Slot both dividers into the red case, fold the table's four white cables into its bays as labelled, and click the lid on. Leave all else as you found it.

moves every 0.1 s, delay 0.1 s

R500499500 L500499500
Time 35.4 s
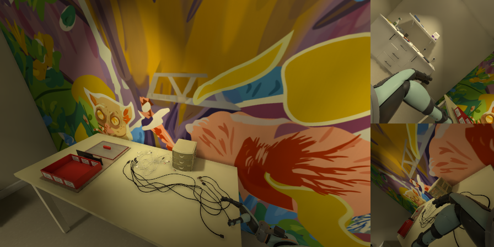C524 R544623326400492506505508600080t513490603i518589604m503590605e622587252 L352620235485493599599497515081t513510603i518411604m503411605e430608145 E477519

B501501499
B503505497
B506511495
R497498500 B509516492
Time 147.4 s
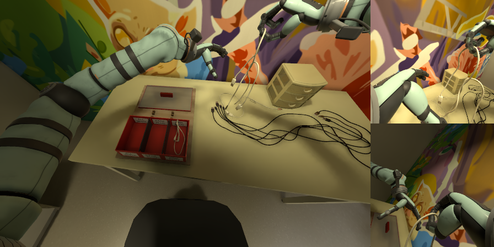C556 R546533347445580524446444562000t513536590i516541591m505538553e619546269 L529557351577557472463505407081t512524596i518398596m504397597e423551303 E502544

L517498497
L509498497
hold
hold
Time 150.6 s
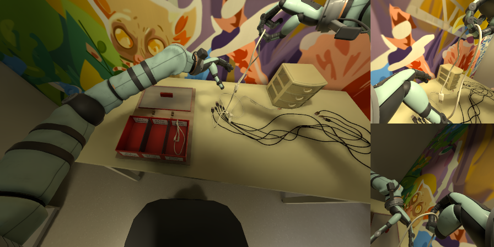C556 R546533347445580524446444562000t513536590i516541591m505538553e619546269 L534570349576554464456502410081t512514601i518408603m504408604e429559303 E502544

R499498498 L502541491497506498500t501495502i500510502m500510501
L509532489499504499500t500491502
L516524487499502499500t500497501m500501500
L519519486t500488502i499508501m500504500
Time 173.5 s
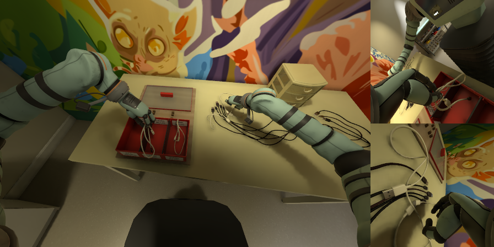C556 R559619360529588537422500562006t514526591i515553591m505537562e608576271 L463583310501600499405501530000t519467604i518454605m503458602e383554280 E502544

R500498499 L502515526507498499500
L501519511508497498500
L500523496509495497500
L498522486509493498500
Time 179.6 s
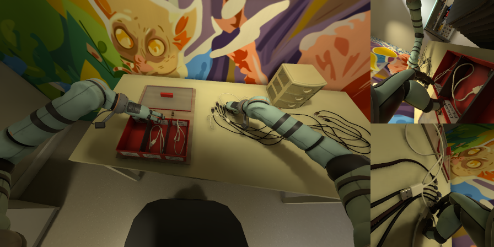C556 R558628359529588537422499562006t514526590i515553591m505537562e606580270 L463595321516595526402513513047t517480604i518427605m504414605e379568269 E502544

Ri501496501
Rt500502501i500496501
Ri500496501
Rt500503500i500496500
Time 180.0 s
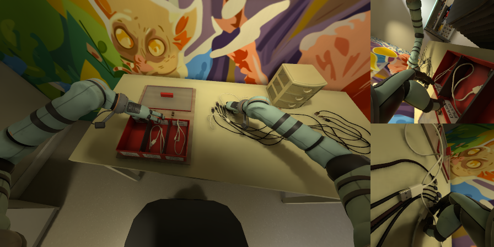C556 R558627359529588537422499562000t514530590i515548591m505537562e606580270 L463595321516595526402513513047t517480604i518427605m504414605e379568269 E502544

Rt501503500i501496500
Rt501504500i501496500
Ri500496501
Rt500503501i500497501
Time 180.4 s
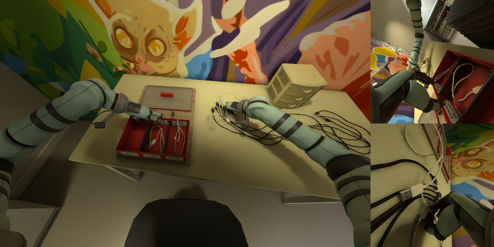C556 R558628359529588537422499562000t514533590i516544591m505537562e606580270 L463595321516595526402513513047t517480604i518427605m504414605e379568269 E502544

Rt500503500i500497500
Rt501504500i501496500
Rt501504500
Rt501500500i500500501
Rt502507496i501494497m500500499
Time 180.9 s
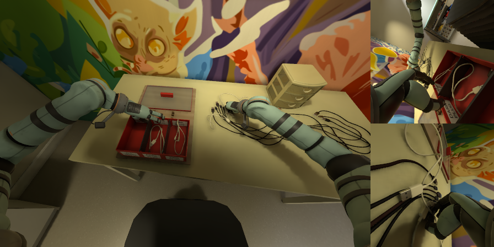C556 R558627359529588537422499562000t514535591i517543591m505537562e606580270 L463595321516595526402513513047t517480604i518427605m504414605e379568269 E502544

Rt503513491i502488492m500500497
Rt504518487i503485488
Rt503516489i501486489m500500497
Rm500500497
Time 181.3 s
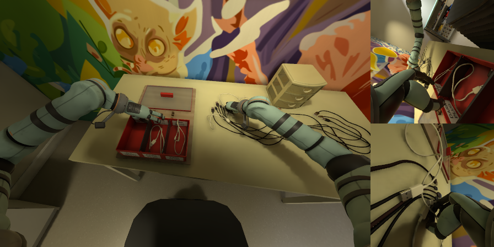C556 R558628359529588537422499562000t513536589i517542590m505537560e606580270 L463595321516595526402513513047t517480604i518427605m504414605e379568269 E502544

Ri503485489
Rm500500497
hold
R502501500m500500498 L501497500t496515500m500513500
R502498500m500500498 L503491501498498499500t496521500i500494500m500507500
R501492500m500500498 L506485503495496497500t497524500i500488500m500499500
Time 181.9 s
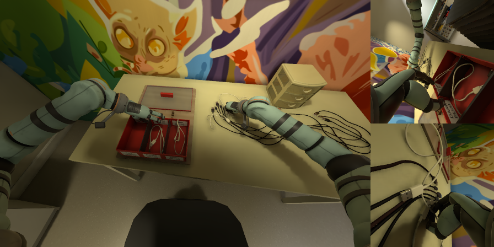C556 R558627359529588537421499562000t513536590i517542591m505537555e606580270 L463595321516595526402513513048t516482605i518427605m504417606e379568269 E502544

R500481499500500502500t505517488 L509479506492493496500t499521498i500484498m500488499
R499470498499500504500t504514491i503488491m500501498 L513476509489490495500t500518495i500484495m500484496
R497459496499500507500t503510495i501492495 L516475511487488493500t500517492i500484492m500485494
R496451496499499510500t503509495 L518475513485486491500t501514492i500487492m500487493
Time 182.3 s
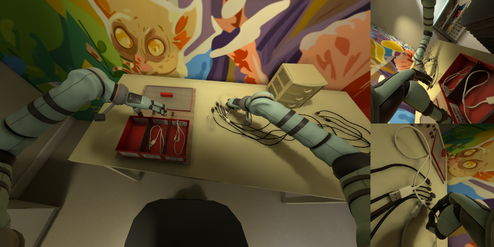C556 R558620359526589536422498562000t513536590i516541591m505537553e608577270 L467587324519597516402520501081t513510603i518411604m504411605e381564273 E502544

R496446496498499511500t504511494i502490493 L519476514483485491500t498509495m500491495
R496444496498499511500t504513492i502488491 L519476514483485491500t499504497
R495443496498499512500t504515491i502487490 L520476514484485491500
R495442495498499512500t505516489i503485488 L519476514484485491500
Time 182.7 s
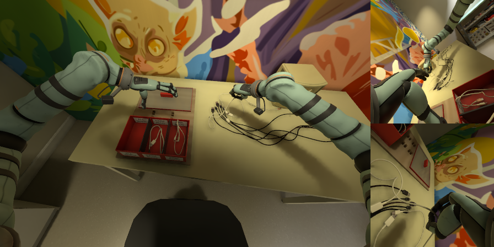C556 R555598357512593535422487561000t513536590i517542592m505538552e613566271 L475577330531595497408529473081t512523596i518398596m504398598e386560281 E502544

R495442495498499512500t505518488i503484487 L519476513484485491500
R495443495498499512500t505518487 L518476513484485491500
R495443495499499512500 L518477513484485491500
R494444494499499512500 L519477513484484491500
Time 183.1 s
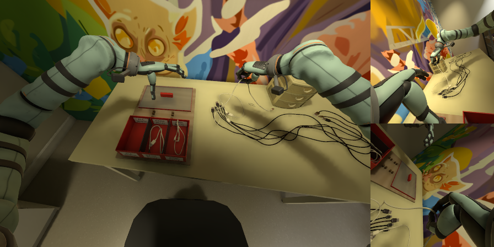C556 R553573355495595532425475561000t513537590i516542592m505538552e616555271 L484566336545587482421530446081t512523596i518398596m504397597e392556287 E502544

R493444493498500511500 L519477513484484492500
R492444492498500511500 L519477513484485491500
R491445490499499511500t505514491i503487490 L518477513484485491500
R490445489499499511500t504510494i502490493 L518477512484485491500
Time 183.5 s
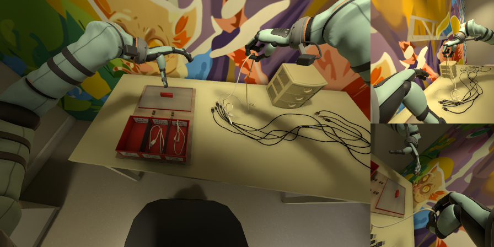C556 R549549353478593530430464562000t513537590i516542592m505538552e616546273 L493556342561574473440522423081t512523596i518398596m504397597e397551292 E502544

R490445490498499511500t503509495i501492494 L521480509486486492500
R491445490498499510500i502492494 L523483507488489494500
R490446489499499510500t504511494i502490493 L525488504492492496500
R490446490499500511500t504512492i502488491 L527492501495494497500
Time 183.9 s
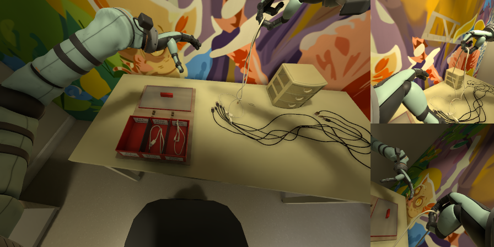C556 R545525348463589527435455562000t513537591i517542592m505538552e614537275 L503547347574560471459508409081t512523596i518398596m504397597e403545297 E502544

R491448490499500510500t505514491i503487490 L530495498
R491452490499499509500t504510494i502490493 L531498496
R492460492500499508500t504509495i502492494 L530498496
R494470494500500506500 L527498496
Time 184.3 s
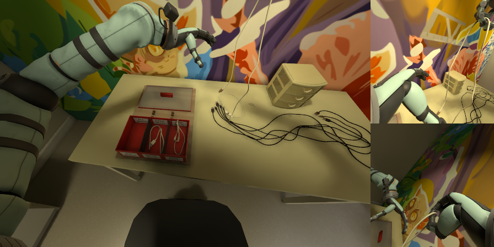C556 R540500344449583524443446562000t512537591i516542592m505538552e610526279 L518545347577557472463505407081t512523596i518398596m504397597e415542302 E502544

R497483496500500504500 L522499496
L517499496
L509498498
hold
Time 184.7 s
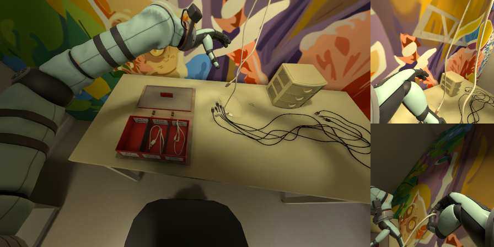C556 R539495343445580524445444562000t512537591i516542592m505538552e609525279 L527545346577557473463505407081t512523596i518398596m504397597e420541303 E502544

R498498499
hold
hold
hold
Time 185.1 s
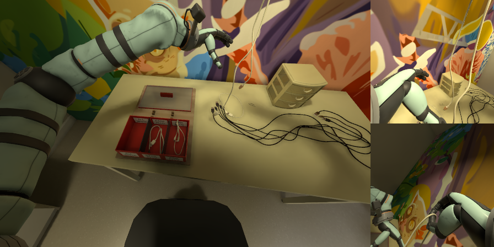C556 R539494343445580524445444562000t512537591i516542592m505538552e609525279 L527545346577557473463505407081t512523596i518398596m504397597e421541304 E502544

hold
hold
R498499498
hold
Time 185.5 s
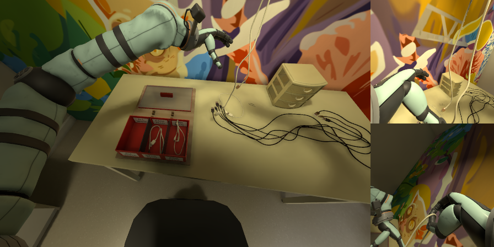C556 R539495343445580524445444562000t512537591i516542592m505538552e609525279 L527545346577557473463505407081t512523596i518398596m504397597e421541304 E502544

hold
hold
hold
hold
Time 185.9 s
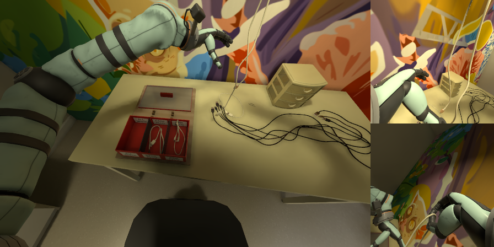C556 R538495343445580524445444562000t512537591i516542592m505538552e609525279 L527545346577557473463505407081t512523596i518398596m504397597e421541304 E502544

hold
hold
hold
hold
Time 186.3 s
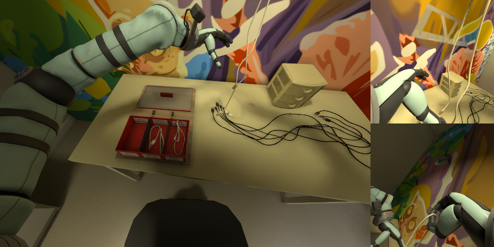C556 R538495343445580524445444562000t512537591i516542592m505538552e609525279 L527545346577557473463505407081t512523596i518398596m504397597e421541304 E502544

hold
hold
hold
hold
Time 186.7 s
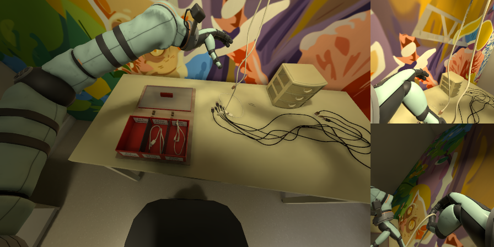C556 R538495343445580524445444562000t512537591i516542592m505538552e609525279 L527545346577557473463505407081t512523596i518398596m504397597e421541304 E502544

hold
hold
hold
hold
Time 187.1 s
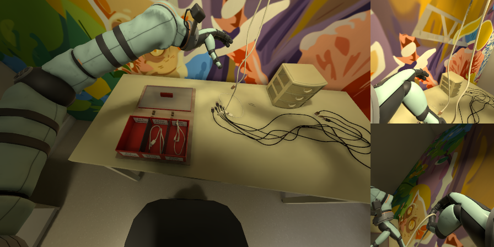C556 R538495343445580524445444562000t512537591i516542592m505538552e609525279 L527545346577557473463505407081t512523596i518398596m504397597e421541304 E502544

hold
hold
hold
L506503496t501497502i500502502m500505503
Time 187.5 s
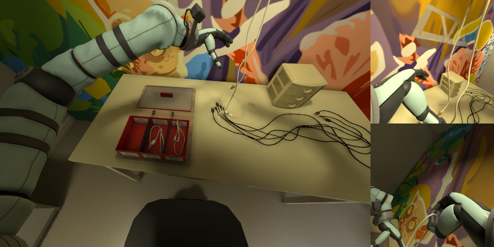C556 R538495343445580524445444562000t512537591i516542592m505538552e609525279 L527545346577557473463505407081t512523596i518398596m504397597e421541304 E502544

L514508493t501490506i500508506m500510507
L521512491t500489507i500510507m500512507
L525514489t500491505i500512507m500508504
L526515488i500507504m500506502
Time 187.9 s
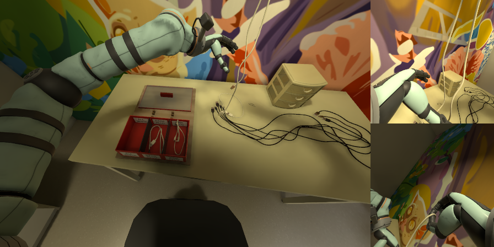C556 R538495343445580524445444562000t512537591i516542592m505538552e609525279 L535550343577557473463505407081t513515601i518405602m504407604e427544305 E502544

L525515489t500497501m500501500
L521512490t500490503i500505501m500502500
L516509492t500499500i500501500m500501500
L508504495t500496501i500504501m500502501
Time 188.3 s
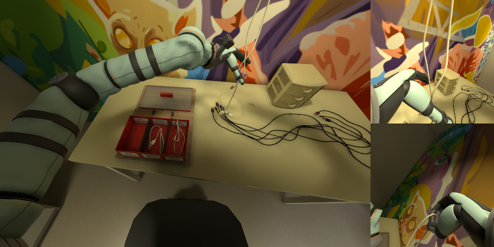C556 R538495343445580524445444562000t512537591i516542592m505538552e609525279 L544556340577557473463505407081t513509603i518412605m504410605e433546305 E502544

Lt500485502i500509502m500507501
Lt500497501i500498499m500502500
Lt500505499i500492498m500499500
hold
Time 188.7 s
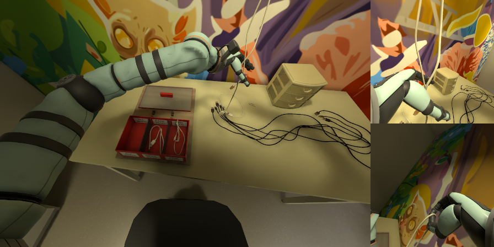C556 R538495343445580524445444562000t512537591i516542592m505538552e609525279 L547557339577557473463505407067t513499606i518423607m504415605e435547305 E502544

hold
hold
Lt501497501i500500499m500504500
Lt503486501i501502500m500516500
